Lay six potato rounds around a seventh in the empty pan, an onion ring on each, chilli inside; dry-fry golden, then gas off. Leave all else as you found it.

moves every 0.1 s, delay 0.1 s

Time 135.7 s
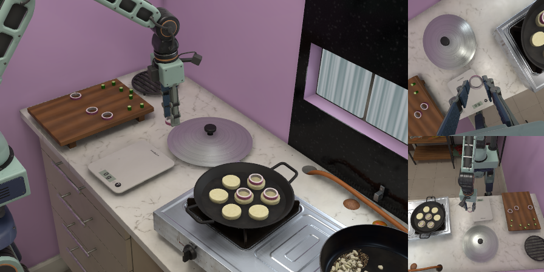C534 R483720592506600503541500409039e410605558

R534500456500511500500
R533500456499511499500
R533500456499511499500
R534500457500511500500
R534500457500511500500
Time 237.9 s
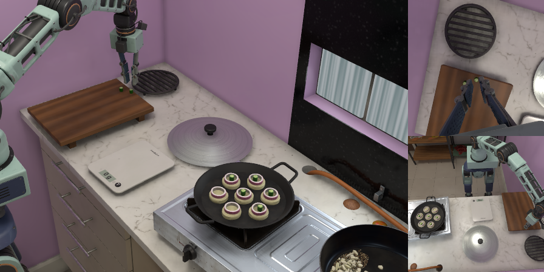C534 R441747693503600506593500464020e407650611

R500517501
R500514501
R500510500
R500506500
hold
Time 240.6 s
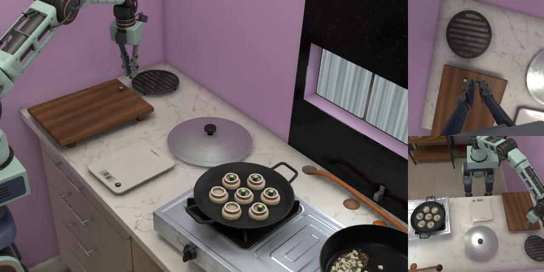C534 R442737691503600506592500460013e406643609

R518470461500509501500e508464470
R521478457499509500500
R522485455499509500500
R522491452499510500500
R523494452500511500500
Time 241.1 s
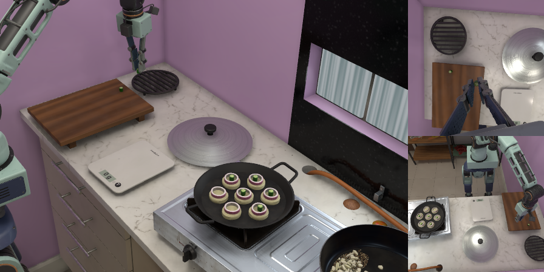C534 R452722670504600506584500445013e409624592

R523497451499511500500
R523499451499511501500
R523500451499511501500
R524500452499512500500
R524500451500512500500
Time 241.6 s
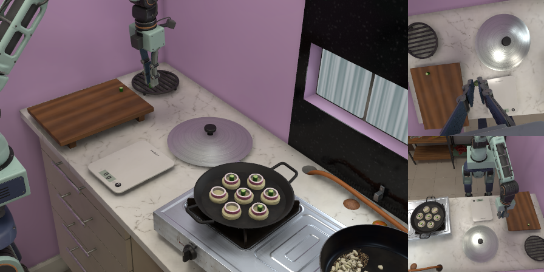C534 R464721643505600505570500429013e410613578

R523500452500512500500
R523500452499512500500
R523500452499512500500
R523500451499512500500
R523500451500512500500
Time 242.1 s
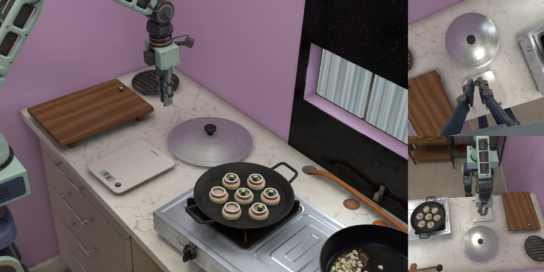C534 R477721615506600504552500414013e411609567

R524500451500512500500
R523500452499512500500
R523501451499512500500
R523500452500511500500
R524500452500511500500
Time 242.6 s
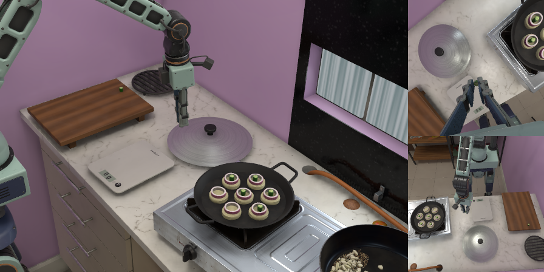C534 R490721588506600502531500405013e414608558

R524500452499511500500
R523500451499511500500
R523500452500510500500
R523500451500510499500
R523500452500510499500
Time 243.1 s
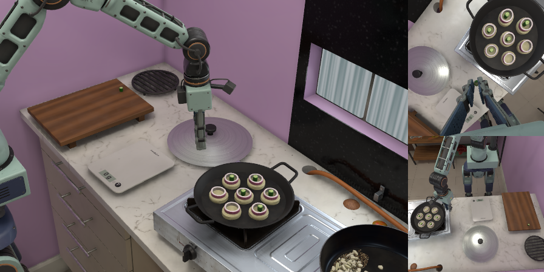C534 R503721561506600501510500401013e421610550

R523500450499510500500
R524501452499508500500
R524502452500508500500
R522503454500507499500
R518505460500504499500
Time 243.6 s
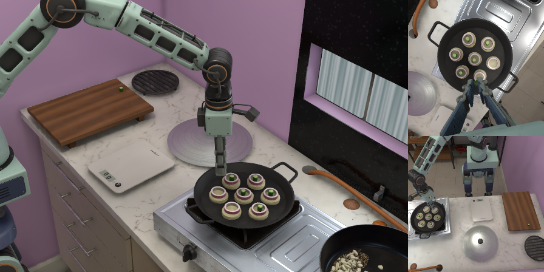C534 R515721534506600500493500400013e430617540

R514507471
R509508482
R504508492499501499500
hold
R500501500
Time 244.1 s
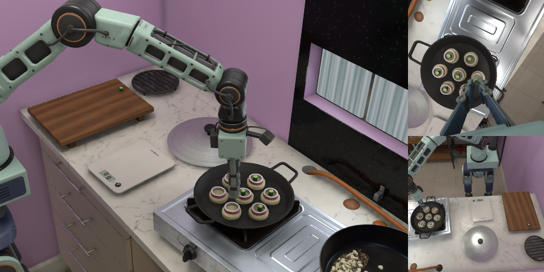C534 R522725519507600500489500401013e436624534

R500500500500500500500
hold
hold
R499508501
R499516500
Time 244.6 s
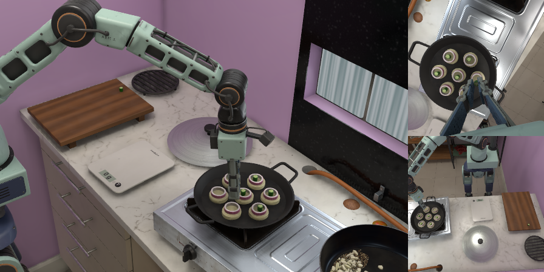C534 R522725519507600499488500401013e436624534

R499519500
R499517500
R499511500
R500506500500500500507
R500503500
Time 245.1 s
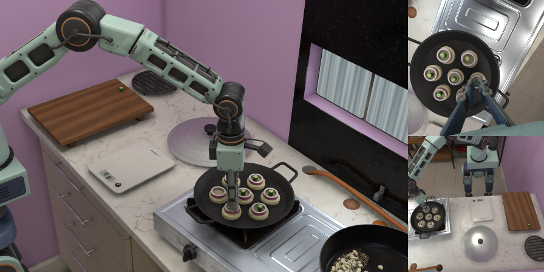C534 R521733519507600499488500401013e438626534

hold
hold
hold
hold
R500490500
R499481503
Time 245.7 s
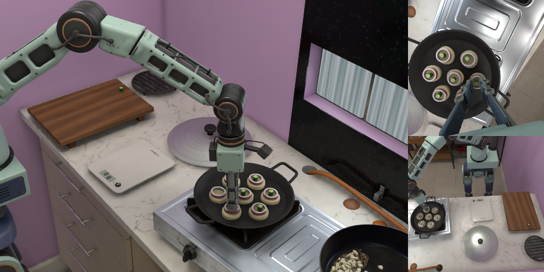C534 R521734519507600499488500401020e438627534

R493475513500499500500
R486475526500498500505
R480480538500496500500
R477487546500494500500
R476494548500492501500
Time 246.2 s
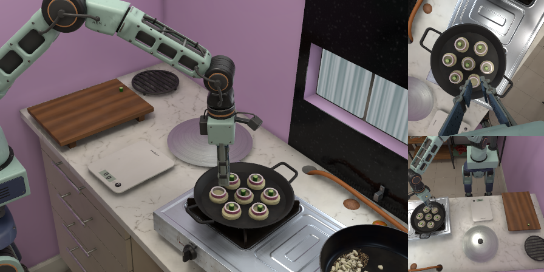C534 R515722533507600500493500400025e430618539

R475498548500491501500
R475499548500491500500
R475499549500491500500
R474500550500490501500
R475501548500490501500
